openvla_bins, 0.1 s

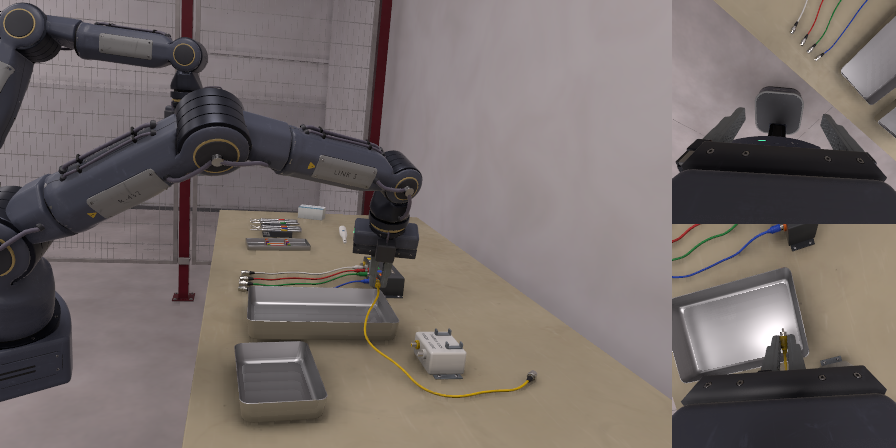R 79 103 1022, -8 81 58, 100 10 1, 9. L -316 -124 1158, -8 97 23, 69 22 -69, 110. Camera 434, 8 -97 -23

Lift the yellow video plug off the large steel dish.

125 125 139 127 144 135 1 128 128 128 128 128 128 255
